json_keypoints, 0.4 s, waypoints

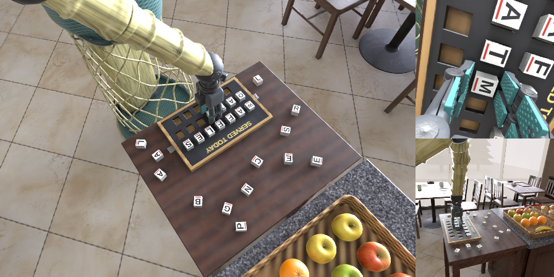R 599 -168 910, 0 0 -100, 95 -31 0, 40. Base. Camera 950 -596 1768, -31 35 -89, 80 60 -4
{"arm": {"points": [599.1, -168.1, 1030.1, 570.7, -158.9, 910.0, 628.1, -178.0, 910.2]}, "base": [0.0, 0.0, 0.000]}

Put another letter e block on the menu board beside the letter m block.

{"arm": {"points": [627.0, -167.2, 1057.5, 599.6, -156.0, 937.4, 655.6, -178.9, 937.7]}}
